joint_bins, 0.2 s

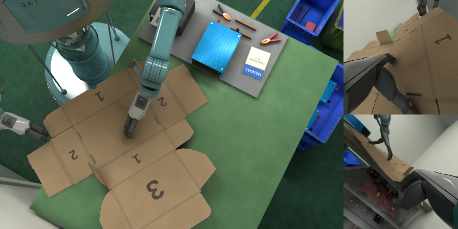R joints 5 54 -56 91 38 20 0, 358 -219 -15, 40 35 -85, 64 55 53, 31, tips 15 24 124, 21 70 125, 4 70 126. L joints 20 28 -42 93 40 -50 -15, 429 115 -2, 1 -1 -100, -65 76 -1, 96, tips 15 37 106, 21 -130 107, 4 -131 108. Torso joints 390. Base. Camera 754 96 1408, -19 8 -98, 40 92 0

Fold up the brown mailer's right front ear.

118 139 142 150 136 117 122 83 128 128 128 128 128 128 128 128 128 128 126 127 120 130 134 123 255 128 128 128 128 128 128 128 128 128 128 128 128 128
